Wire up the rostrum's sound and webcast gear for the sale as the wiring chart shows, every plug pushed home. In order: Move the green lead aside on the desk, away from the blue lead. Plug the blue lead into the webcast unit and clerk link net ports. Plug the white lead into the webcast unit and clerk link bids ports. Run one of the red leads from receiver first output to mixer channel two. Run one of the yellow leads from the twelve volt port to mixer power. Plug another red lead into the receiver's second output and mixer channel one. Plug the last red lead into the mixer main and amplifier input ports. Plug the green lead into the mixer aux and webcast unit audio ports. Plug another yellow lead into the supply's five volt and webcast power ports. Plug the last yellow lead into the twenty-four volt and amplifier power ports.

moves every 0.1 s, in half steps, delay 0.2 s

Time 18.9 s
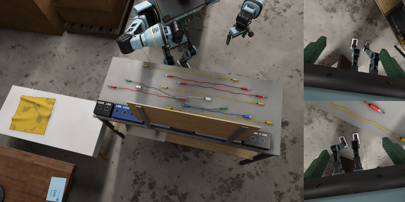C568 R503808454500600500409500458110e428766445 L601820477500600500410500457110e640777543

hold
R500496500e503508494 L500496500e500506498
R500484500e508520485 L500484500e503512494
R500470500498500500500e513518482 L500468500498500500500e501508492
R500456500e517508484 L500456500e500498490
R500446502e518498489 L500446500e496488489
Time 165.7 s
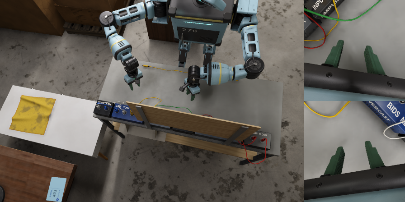C568 R431829403493597475423479440044e399759483 L523829382496597475458521588044e603769396

R523508574524484526500 L595506553513516468500
R523506572524484526500 L595506551511516467500
R523506572525482524500 L595508551511518465500
R522510570525482524500 L595508551511518465500e526490504
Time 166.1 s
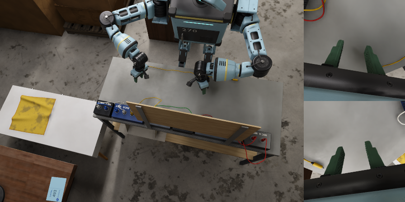C568 R435830416479597489433477429044e400757480 L541829391514597481472522593044e611766397

R522512570524484526500e521496457 L593510553511516467500e520472503
R522514570524484526500e526498449 L593512553511516467500e512458504
R522514568523484524500e529504446 L593514551511518467500e505464505
R522522568523484524500 L593520551511518467500e508492503
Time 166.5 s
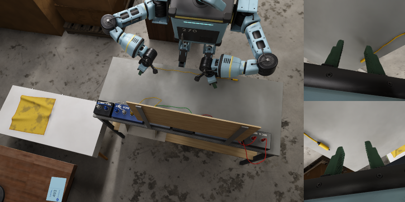C568 R441832434460592503449480416044e403756473 L564831403537592485491520598044e618763397

R520530566522484526500 L591526550511516467500e508514501
R520534558524484526500 L586530548511516467500
R515538545525484524500 L571538539511516467500
R510538530523484524500 L552540530511516467500
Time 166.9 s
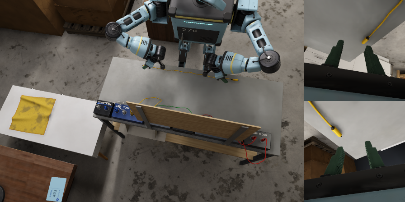C568 R445835446445583511461486409044e410759460 L582834413554583485505514599044e620760398

R504530515519488521500 L530534517508514473500
R501520506516490517500 L511526508507510479500
R502510502 L502514502504506488500
hold
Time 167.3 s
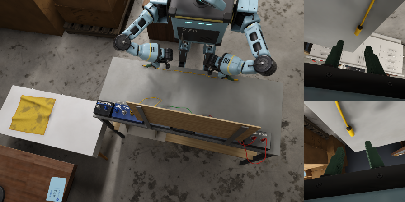C568 R449843455430569516474496404044e421769447 L596842420570569483519504598044e616768397

L500500500
hold
R498502500500500500479 L502502500500500500479
R492508501 L510506500
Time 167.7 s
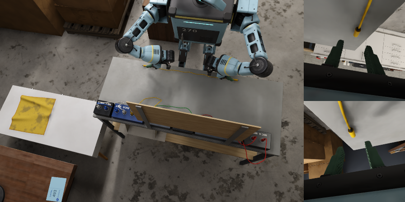C568 R449845455426565517477499403044e423770445 L596845420574564482523500597044e613770397

R483516505502500500500 L521514497500498500500
R479530507 L527530496
R479540507 L527542496500498498500
R485536504500502500500 L516538498
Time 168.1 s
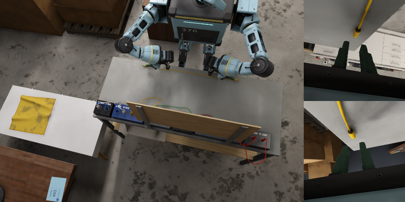C568 R447847456426564518477500403023e422771446 L598846420574564482523500597023e615770397

R494524501 L506526499
R500516500 L500516500
R502510500 L500510500
L500504500
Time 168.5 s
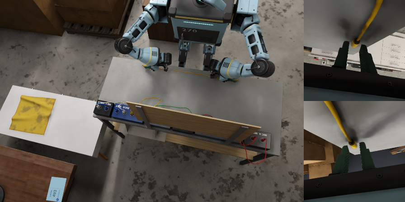C568 R444854457425564519476500403023e421775448 L602854419575564483522500598023e616775398

R500502500 L500504500
hold
hold
R500500498500500500477 L500504500502500502477
hold
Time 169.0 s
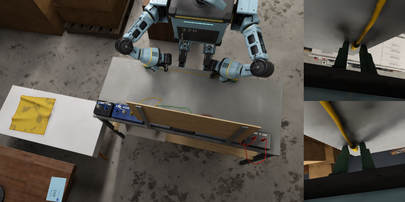C568 R444855457425564518476500403023e422776447 L602855419575563483522500598023e616776398

R500500500
hold
hold
hold
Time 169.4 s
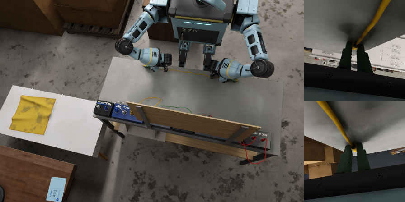C568 R444855456425564518476500403011e422776447 L602855419575564482522501598012e616775398

hold
R504490499495504493500 L497490506501494508500
R509476495488508486500 L489474504497490518500
R514452486481512481500 L473448494492486525500e534448503
R520438475479516477500 L456432483492484529500e530436505
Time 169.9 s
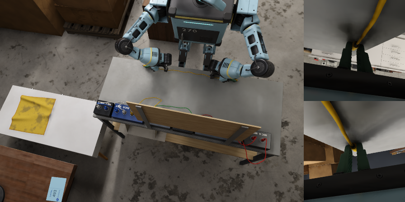C568 R444855457427565518475499403011e421775448 L602854419574565484521501598012e617775398

R520434461480518475500e466438537 L442432471489484531500
R520440448479516477500e471444534 L435442464489484531500
R518448438477516476500e477456533 L430452457491484531500
R516458434477516476500 L429460451491484531500
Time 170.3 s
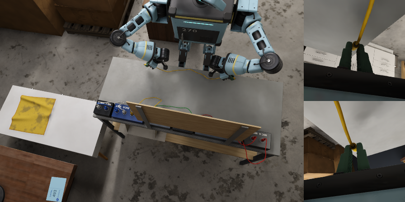C568 R448843451440579515464490407011e413764455 L593842416560579486509511599012e624763399

R513462427477516476500 L425466446489482531500
R511468425477516476500 L424470444489484531500
R510474421477516476500 L424476442489484533500
R510478421477516476500 L424480442489484533500
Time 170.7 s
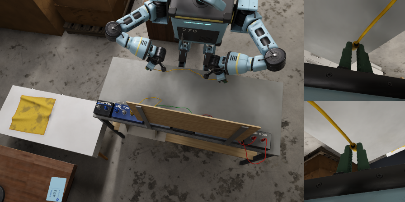C568 R451833437456590507451483415011e409757462 L578832406542590487493518598012e625756400

R508480418475516476500e494492513 L424482440491484533500
R508482418475516476500 L424484440491484533500
R507484416478516474500 L423488438489484533500
R507490416478516474500 L425492438489484531500e481506493
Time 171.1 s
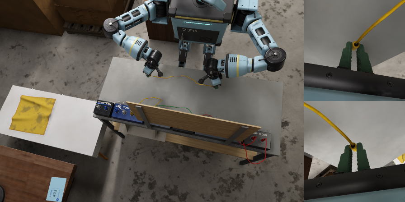C568 R453827420473596495438479425011e407755465 L561827394522596484477521595012e624756399

R507490416475516476500 L425492438489484531500e479506493
R506492418477518476500 L423492438489484533500e479512495
R507492416477516476500 L423494438489484533500
R507494414475516476500 L425496436489484533500
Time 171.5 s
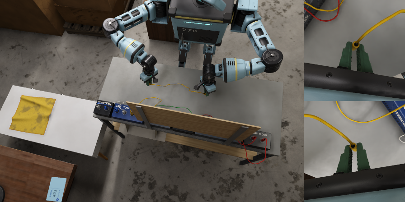C568 R454824402489598481425479437011e406756466 L544825381502598478461520590012e620757398

R505502414476516474500 L425500434489484533500
R505502414476516474500e506518487 L425500432489482533500
R505504416477516476500e511518483 L425504434489484533500e466526495
R505508416477516476500e513524482 L429510435489484533500e464530497
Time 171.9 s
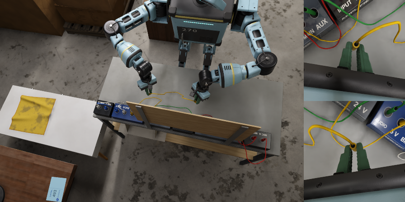C568 R455823384503593465415484450011e407760464 L528824367482594470446516583012e614762397

R505516416475516476500e513532482 L430514431489484533500e462536498
R502528421477516476500e515538480 L435528433489484531500e460546500
R500532433481514479500e515538484 L447532439490486527500e465546503
R500532449484512483500e512532486 L461532450492488523500e471540504
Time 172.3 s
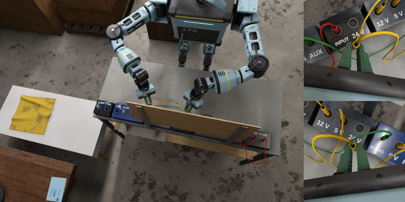C568 R456825365514584448408492463011e410764460 L512825353465585461434507575012e606768396

R501530470491508491500 L481532469
R500520484 L493524483497498504500
R499508494498500500500
L498506500
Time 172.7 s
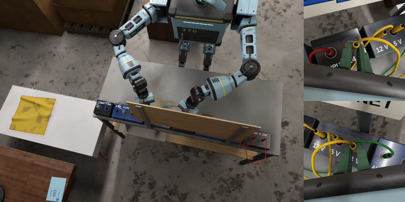C568 R455831354518576438404500471011e413771456 L504832343455577454427499569012e599776397

L500502500
hold
hold
hold
